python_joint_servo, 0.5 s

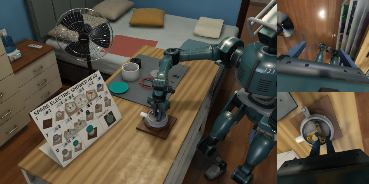R joints 84 37 -81 78 -96 95 -151, 549 -225 888, 0 -2 -100, -19 98 -2, 20. L joints 135 52 -123 102 -64 90 -125, 436 276 1037, 1 0 -100, 22 -98 0, 110. Torso joints 326. Base. Camera 1212 490 1802, -48 -63 -61, -80 60 0
right.servo_j([1.467, 0.649, -1.420, 1.364, -1.682, 1.649, -2.632])
right.gripper.move(0.020)
left.servo_j([2.361, 0.914, -2.144, 1.788, -1.115, 1.563, -2.183])
left.gripper.move(0.110)
torso.move(0.326)
base.move(0.000, 0.000, 0.000)

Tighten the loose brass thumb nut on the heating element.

right.servo_j([1.483, 0.646, -1.413, 1.359, -1.673, 1.668, -2.634])
right.gripper.move(0.007)
